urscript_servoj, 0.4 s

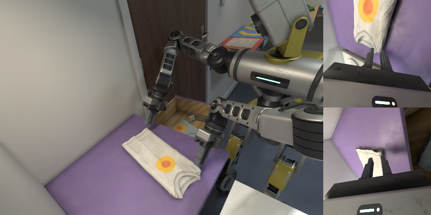R joints 46 104 -63 135 -124 44 -40, 378 -374 193, 60 1 -80, -80 -2 -60, 22. L joints 101 -4 -110 111 60 -85 32, 382 -68 182, 60 1 -80, -80 -1 -60, 19. Torso joints 337. Base. Camera 683 194 719, -46 -67 -58, -75 64 -15
servoj([0.7995, 1.8086, -1.1057, 2.3619, -2.1698, 0.7608, -0.6994]) # right
rq_move(203) # right
servoj([1.7613, -0.0664, -1.9112, 1.9430, 1.0421, -1.4802, 0.5553]) # left
rq_move(210) # left
set_torso([0.337])
set_base([0.000, 0.000, 0.0000])

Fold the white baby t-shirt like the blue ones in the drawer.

servoj([0.7996, 1.7789, -0.9789, 2.3488, -1.9505, 0.8888, -1.0115]) # right
rq_move(193) # right
servoj([1.8051, -0.0465, -1.8354, 1.9787, 1.1516, -1.5021, 0.5288]) # left
rq_move(196) # left
set_torso([0.338])
set_base([0.000, 0.000, -0.0003])
